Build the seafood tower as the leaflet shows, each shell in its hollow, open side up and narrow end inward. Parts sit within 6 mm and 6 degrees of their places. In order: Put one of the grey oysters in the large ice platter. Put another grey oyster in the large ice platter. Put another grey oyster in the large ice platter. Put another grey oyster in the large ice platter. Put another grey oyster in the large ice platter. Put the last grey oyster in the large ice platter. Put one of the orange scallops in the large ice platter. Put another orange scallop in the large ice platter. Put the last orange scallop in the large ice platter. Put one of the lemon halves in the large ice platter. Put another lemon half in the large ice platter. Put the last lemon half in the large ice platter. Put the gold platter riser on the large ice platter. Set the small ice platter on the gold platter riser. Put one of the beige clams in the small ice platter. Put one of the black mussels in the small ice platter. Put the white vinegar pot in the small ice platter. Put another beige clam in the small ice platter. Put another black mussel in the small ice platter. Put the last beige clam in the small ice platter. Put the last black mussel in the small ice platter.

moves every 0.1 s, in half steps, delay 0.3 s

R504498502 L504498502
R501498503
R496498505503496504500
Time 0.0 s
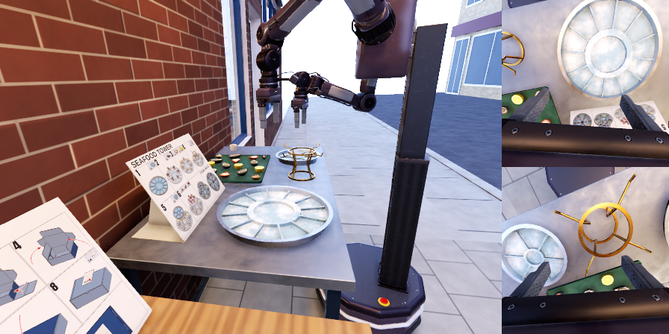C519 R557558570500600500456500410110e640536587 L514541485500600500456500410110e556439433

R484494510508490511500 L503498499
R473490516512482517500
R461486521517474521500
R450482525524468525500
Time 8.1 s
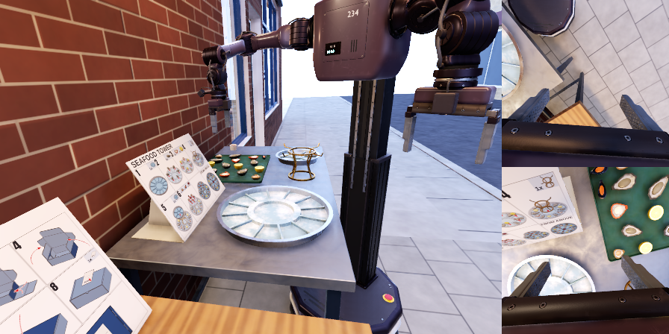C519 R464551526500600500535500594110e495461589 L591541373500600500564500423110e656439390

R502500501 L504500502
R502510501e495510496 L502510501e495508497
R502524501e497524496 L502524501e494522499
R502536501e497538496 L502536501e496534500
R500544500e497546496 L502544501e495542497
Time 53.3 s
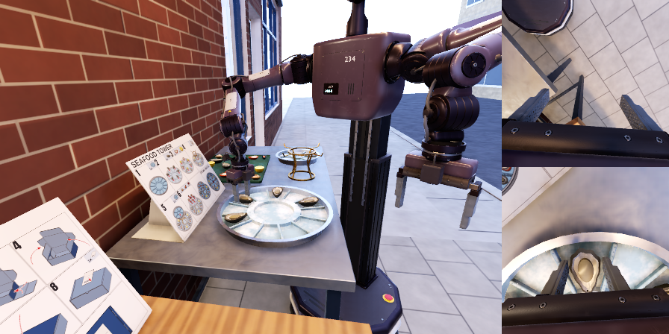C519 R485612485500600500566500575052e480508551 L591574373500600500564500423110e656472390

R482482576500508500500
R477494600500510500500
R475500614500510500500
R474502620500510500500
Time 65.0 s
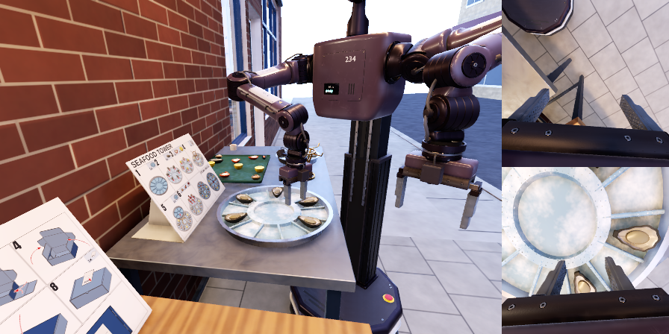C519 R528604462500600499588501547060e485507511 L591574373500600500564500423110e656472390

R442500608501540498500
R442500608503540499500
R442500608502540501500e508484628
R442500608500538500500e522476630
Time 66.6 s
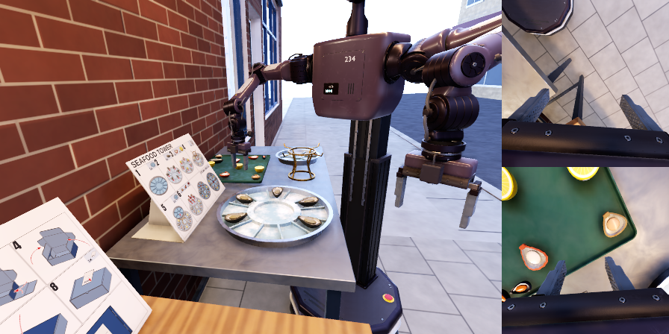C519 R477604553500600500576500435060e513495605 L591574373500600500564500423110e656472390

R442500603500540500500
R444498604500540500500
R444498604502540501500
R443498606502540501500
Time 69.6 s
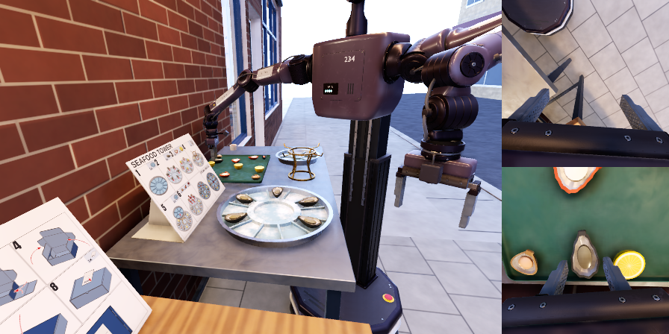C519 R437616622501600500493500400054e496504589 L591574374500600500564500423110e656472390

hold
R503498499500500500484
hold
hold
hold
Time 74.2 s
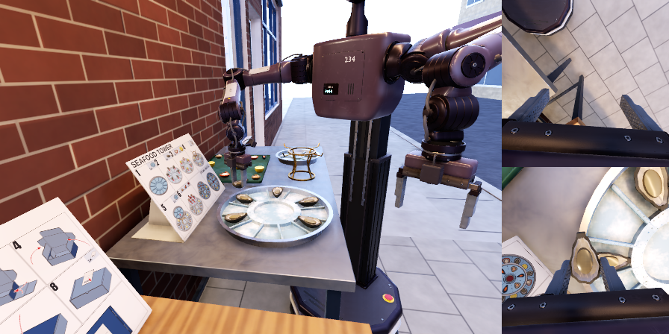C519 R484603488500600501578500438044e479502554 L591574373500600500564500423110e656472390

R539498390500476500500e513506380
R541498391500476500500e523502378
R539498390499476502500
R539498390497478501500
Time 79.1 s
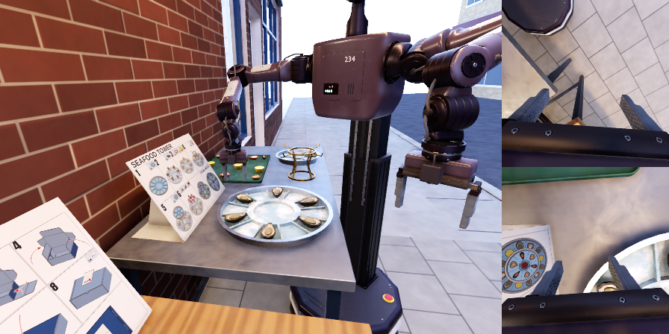C519 R474604515500600500599500487070e489496580 L591574373500600500564500423110e656472390

R462500613502498501500
R466500604
R472498586500498500500
R478498569
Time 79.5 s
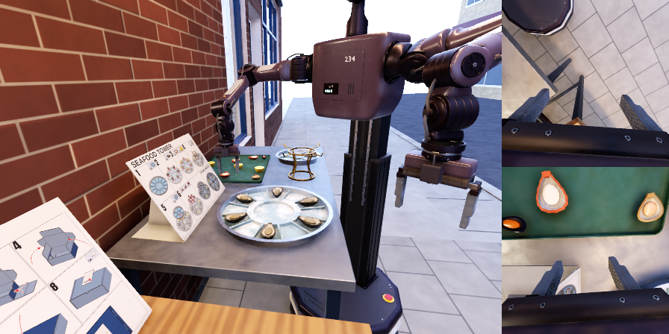C519 R466604541501600500599499489070e501496596 L591574374500600500564500423110e656472390

R485500546
R492500525
R497498512
R500498504501500503500
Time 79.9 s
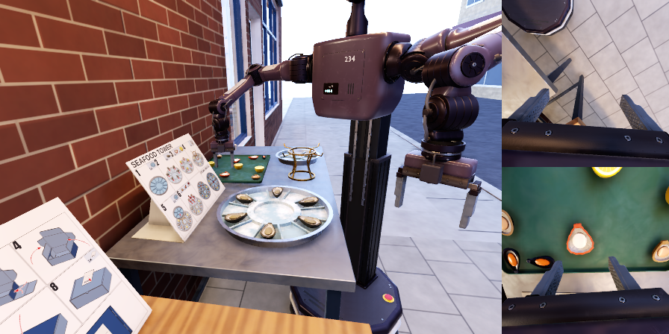C519 R459604559501600500600499491070e507496601 L591574374500600500564500423110e656472390

hold
R503498499
hold
hold
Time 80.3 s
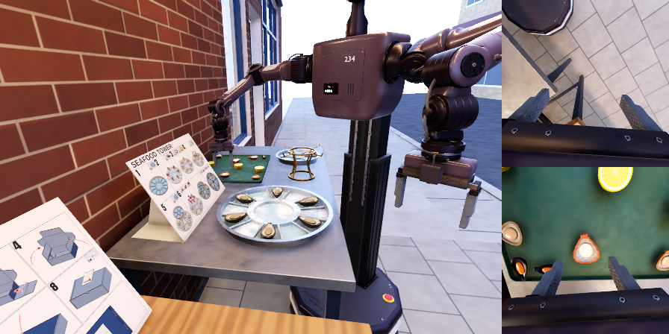C519 R459604561500600500600500491070e508496601 L591574373500600500564500423110e656472390

R501498498
R502498496
hold
hold
hold
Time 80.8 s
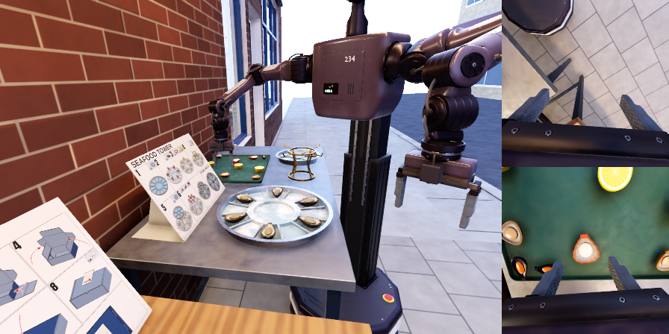C519 R459604560500600500600500491070e508496601 L591574373500600500564500423110e656472390

R502510501500498500500
R504526502
R504542500500496500500
R504550500
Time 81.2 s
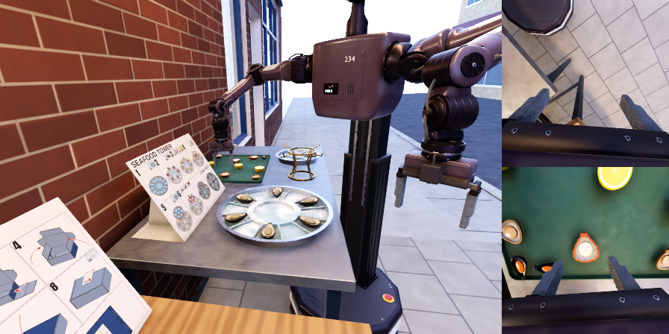C519 R459606560500600500600500492070e507496601 L591574373500600500564500423110e656472390

R502542501500498500500
R502526501
R502510501
hold
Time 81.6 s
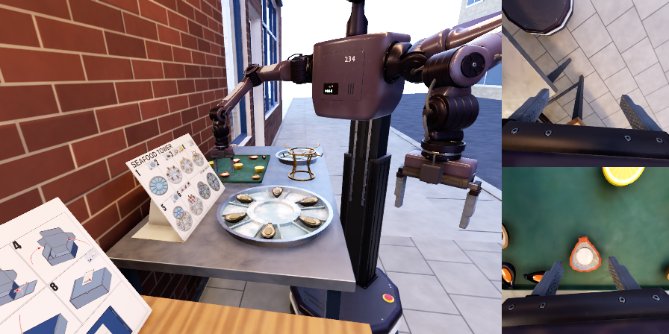C519 R459616560501600500600499494070e502497597 L591574373500600500564500423110e656472390

hold
R503498499500500500475
hold
hold
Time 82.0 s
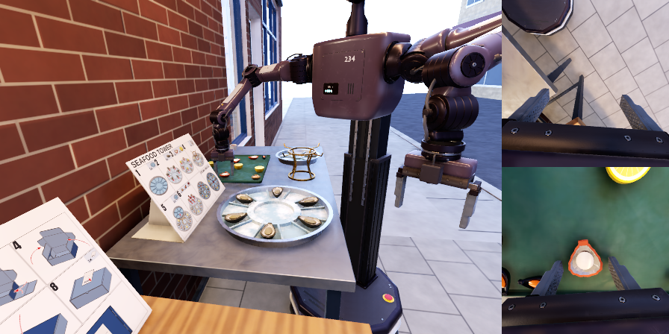C519 R459616560500600500600500493070e502497596 L591574373500600500564500423110e656472390

hold
hold
hold
hold
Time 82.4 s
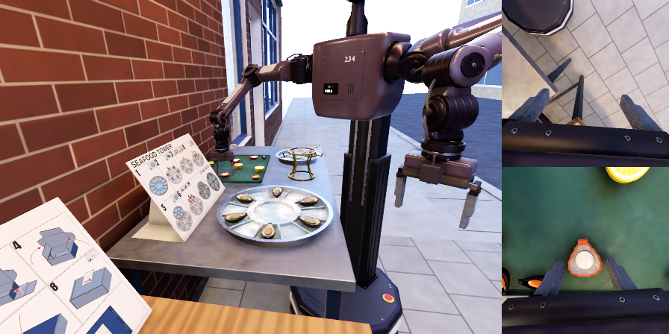C519 R459616560501600500600499494052e502497596 L591574373500600500564500423110e656472390

R502492501500500500494
R502482501
R502466501
R502452501
R502452501
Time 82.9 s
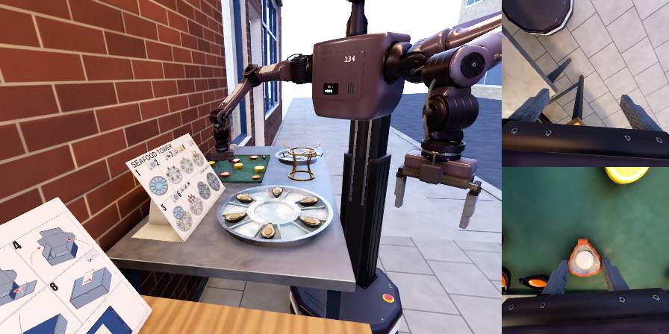C519 R459615560501600500600499494050e502497597 L591574373500600500564500423110e656472390

R502458501
R502470501
R502482501
hold
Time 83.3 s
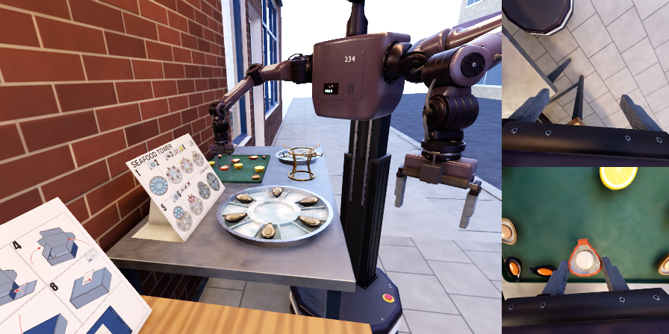C519 R459605560500600500600500493050e507496601 L591574374500600500564500423110e656472390

R502496501
hold
hold
hold
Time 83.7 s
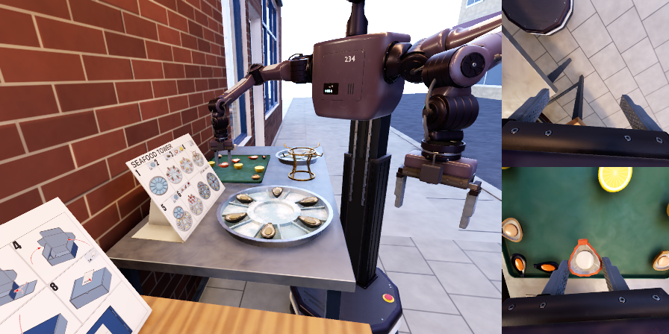C519 R459603560501600500600499494050e508496601 L591574373500600500564500423110e656472390

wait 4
R507500490499500502500
R513498477499498502500
R526498455500496500500
R536498433500494500500
R546498411500492500500
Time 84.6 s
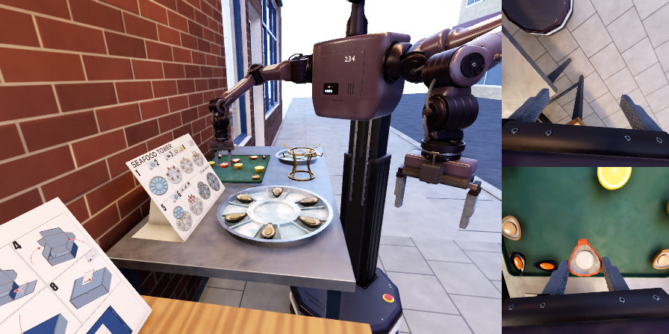C519 R460603558500600500600500494050e508496601 L591574374500600500564500423110e656472390

R553498397500492500500
R557498390500490500500
R557498390500490500500e439506433
R557500390498490499500e439504423
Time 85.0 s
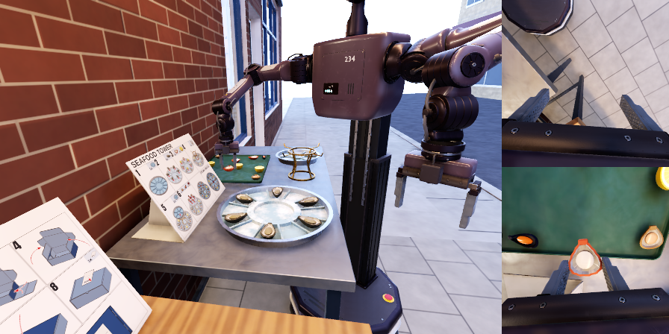C519 R471603536500600500600500500050e501496595 L591574373500600500564500423110e656472390

R554498391498490499500e441504410
R556498391500492500500
R556498391500492500500
R556500391498490499500
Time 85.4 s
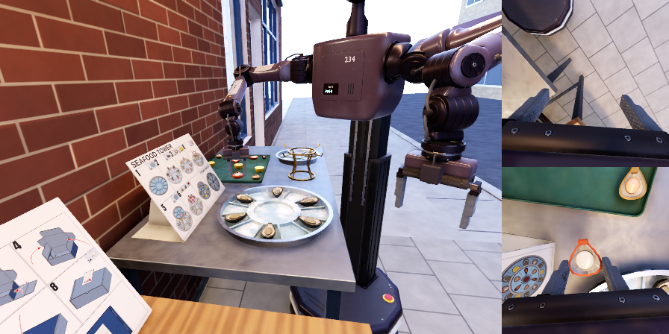C519 R483603511500600500600500508050e488497579 L591574373500600500564500423110e656472390

R557498390498490499500e470510377
R556498391500490500500
R553498392499490502500
R556498391498490499500
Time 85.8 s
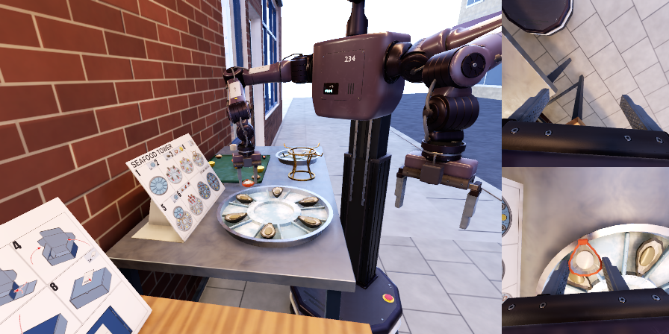C519 R494603490500600500599500514050e479500554 L591574373500600500564500423110e656472390

R556498391498490499500e516514377
R556498391500492500500e526512380
R556498391499492502500e537508380
R555498393497490501500
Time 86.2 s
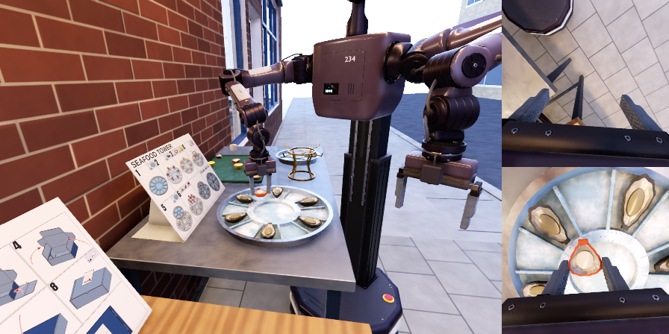C519 R508603462500600500597500523050e480503527 L591574373500600500564500423110e656472390

R552496394498490499500
R551498402500492500500
R546500413499492502500
R534510432497494501500
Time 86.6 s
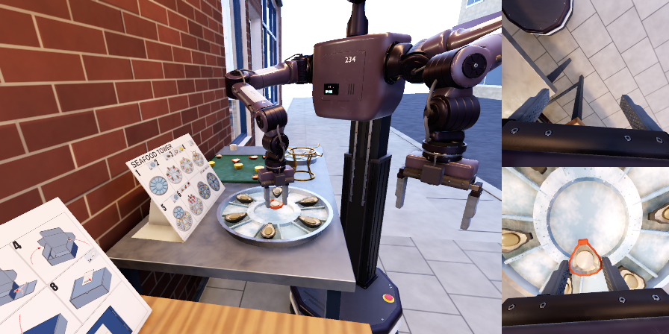C519 R520603437500600500596499529050e489506502 L591574373500600500564500423110e656472390

R524522454498496499500
R512536479
R503544495
R501538503
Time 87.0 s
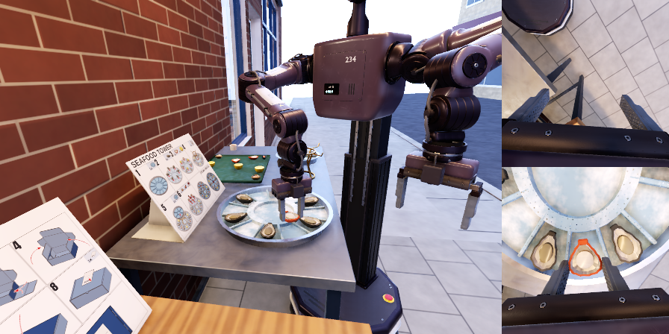C519 R527607423500600500594500533050e501508488 L591574373500600500564500423110e656472390

R500524504499500502510
R498510504499500502508e508500493
hold
hold
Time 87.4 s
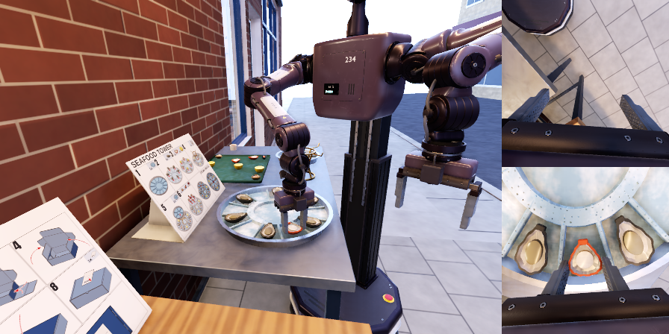C519 R527614423500600500594500533050e505513486 L591574373500600500564500423110e656472390

hold
hold
hold
hold
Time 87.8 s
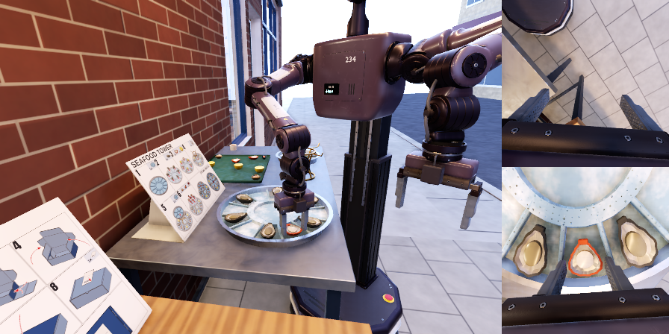C519 R527614423500600500594500533058e505512486 L591574373500600500564500423110e656472390

hold
hold
R500500504
R499500506
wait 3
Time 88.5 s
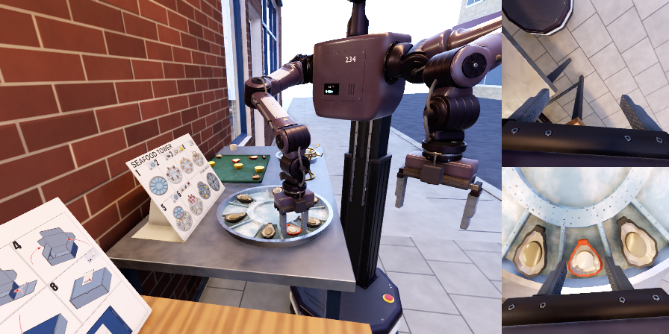C519 R527614424500600500594500533058e504512486 L591574373500600500564500423110e656472390

R499486502
R500472504500500500511
R498458513
R496450522
R486462549501502498500
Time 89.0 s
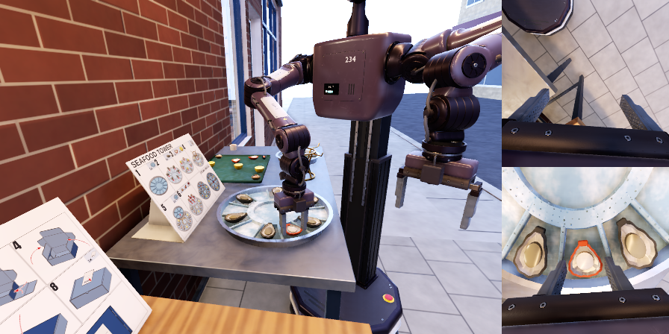C519 R527612423500600500594501533058e503511487 L591574373500600500564500423110e656472390

R478480574
R472494597500502500500e443490573
R469498612500504500500e444492584
R468500620500506500500e448494595
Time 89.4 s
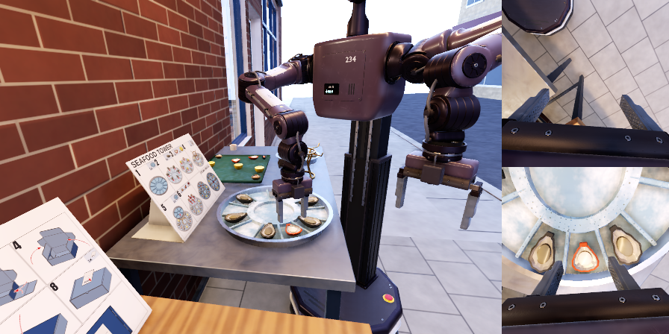C519 R524604433500600500595500532069e494507496 L591574373500600500564500423110e656472390

R468500618e456496601
R468498618501504498500e465494605
R468500618501504498500e472486611
R467500617500504500500
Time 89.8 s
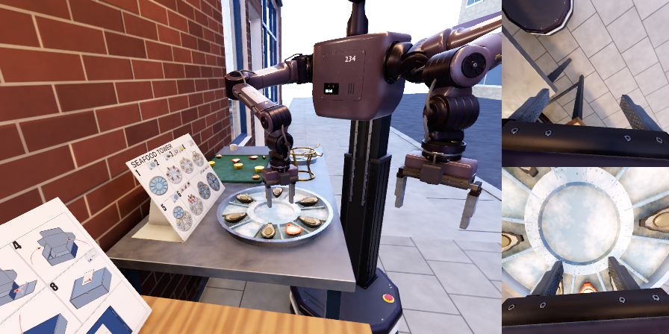C519 R517604455500600499596500529069e482505517 L591574373500600500564500423110e656472390

R467500617502504501500
R466500619502504501500
R467500617500504500500
R468500618501506498500
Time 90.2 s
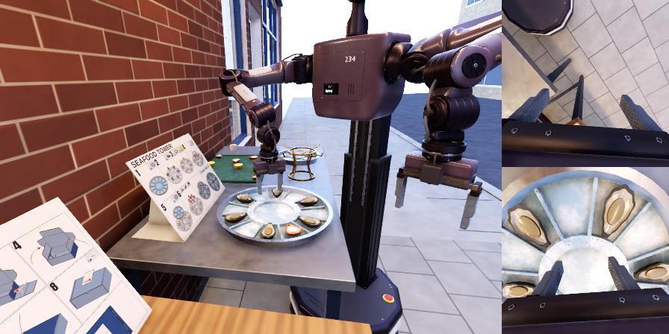C519 R510603481500600499597500526069e478503544 L591574373500600500564500423110e656472390

R468500618
R468500618500504500500
R467500617500506500500
R467500617
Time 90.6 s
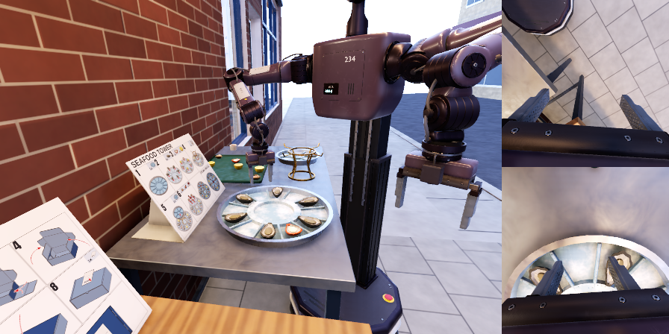C519 R503603507501600500597499523069e486500574 L591574373500600500564500423110e656472390

R468500618502504501500
R468500618502506501500e597490579
R467500617
R467500615500504500500
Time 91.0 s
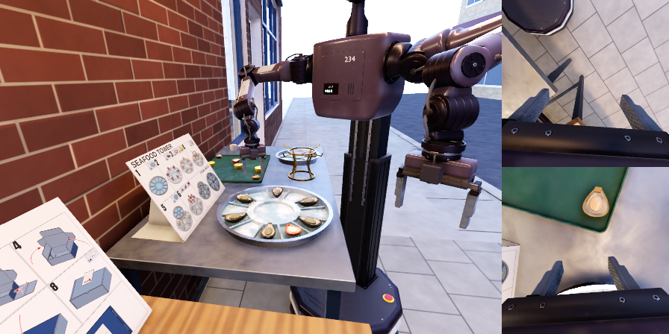C519 R495604533501600500598499520069e505496599 L591574373500600500564500423110e656472390

R468500618500504500500
R467498615499504502500e566492529
R467498615501504503500e555496519
R467500615502506501500e537492511
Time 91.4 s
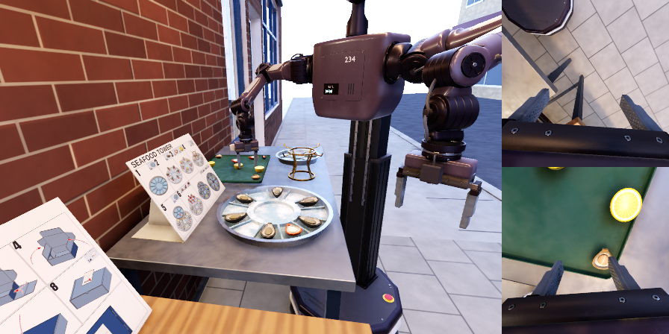C519 R487604562501600500599499516069e525494611 L591574373500600500564500423110e656472390

R469500616e522492506
R467498615500504500500e512494503
R467498615500504500500e500496500
R471500608502504501500e490496498
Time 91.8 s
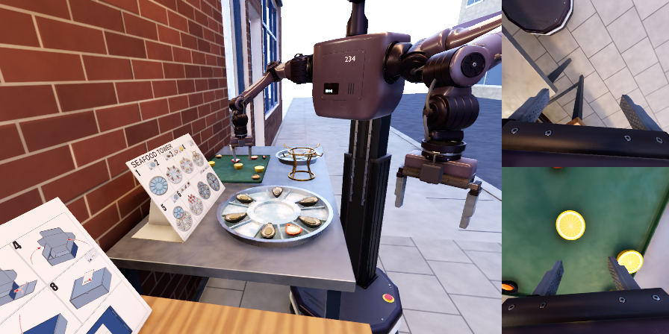C519 R480604584500600500599500512069e534492614 L591574373500600500564500423110e656472390

R473500598502504501500e486500498
R477498580500504500500
R483498563
R489498541502502501500
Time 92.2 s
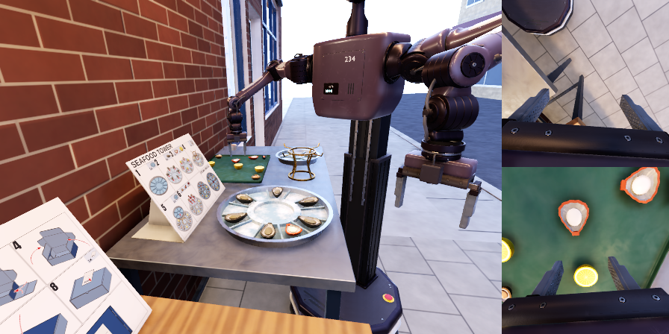C519 R472604612501600500600499509069e533492613 L591574374500600500564500423110e655472389

R497498525
R501498512
hold
hold
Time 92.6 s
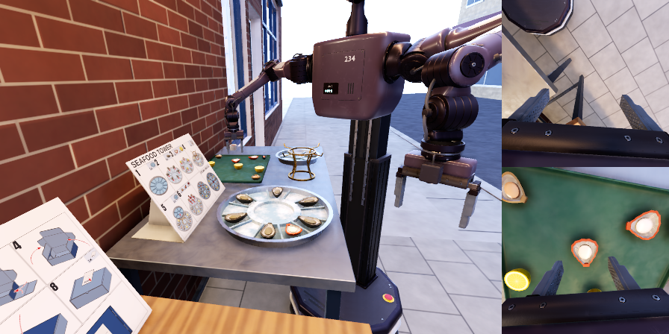C519 R469604621501600500600499508069e529492612 L591574374500600500564500423110e655472389

hold
hold
R503498499
R504498497
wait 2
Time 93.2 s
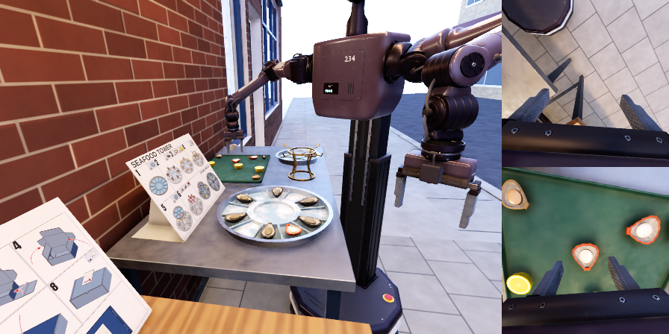C519 R469604622501600500600499508069e529492612 L591574374500600500564500423110e655472389

hold
R502512501499500502500
R502526501
R502542501
R502552501
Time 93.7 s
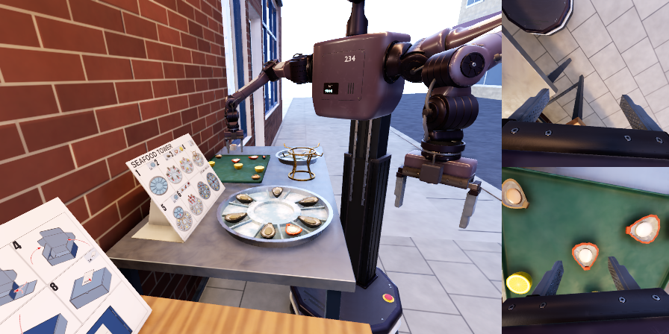C519 R469605622500600500600500508069e529492612 L591574374500600500564500423110e655472389

R502542501
R503524499e491514496
R503510499e498510499
hold
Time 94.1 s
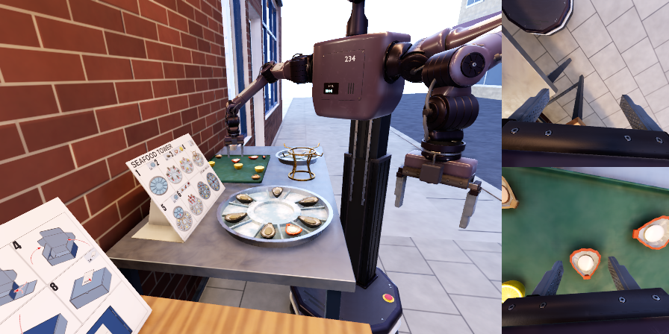C519 R469614622500600500600500508069e524495610 L591574374500600500564500423110e655472389

hold
R502498501500500500475
hold
hold
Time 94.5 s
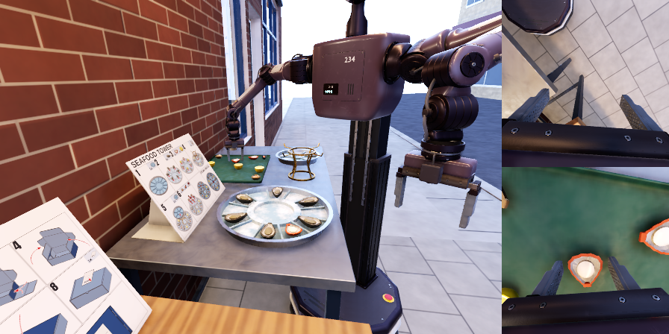C519 R469617622500600500600500508069e524496610 L591574374500600500564500423110e656472390

hold
hold
hold
R503496499
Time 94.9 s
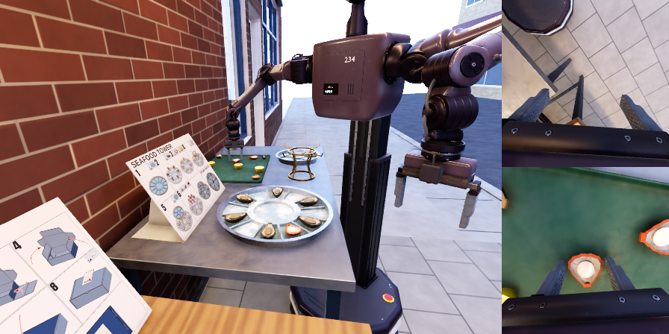C519 R469617622500600500600500508051e523496610 L591574374500600500564500423110e656472390

R503490499
R503482499
R503466499
R502454501
R502452501
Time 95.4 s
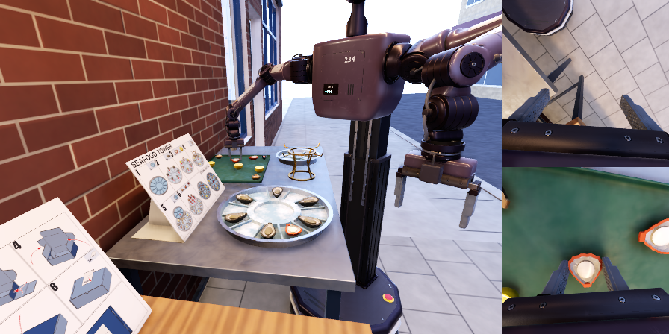C519 R469615622500600500600500508050e525495611 L591574374500600500564500423110e656472390

R502456501
R503470499
R503482499
hold
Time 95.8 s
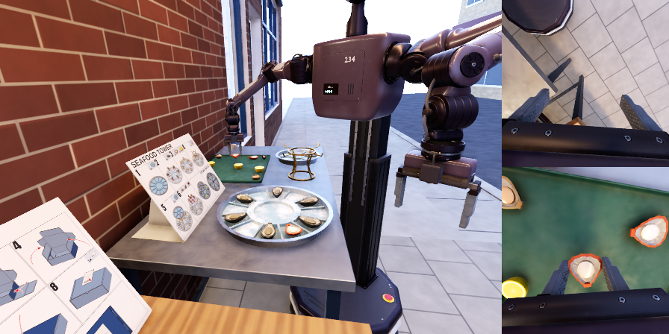C519 R469606622500600500600500508050e529492612 L591574374500600500564500423110e656472390

R502496501
hold
hold
R503498488499498502500
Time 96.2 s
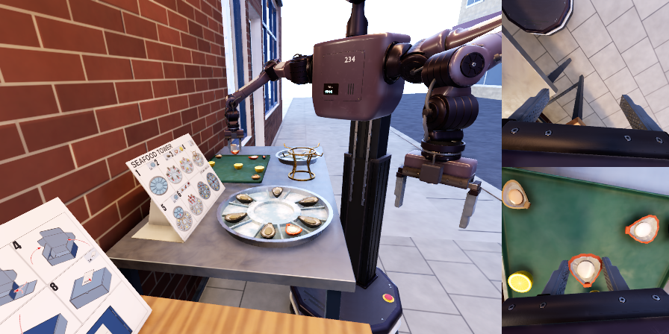C519 R469603622500600500600500508050e530491613 L591574374500600500564500423110e656472390

R503498475499496502500
R504498455502490501500
R505498434500484500500e504502502
R505498410500478500500e498506499
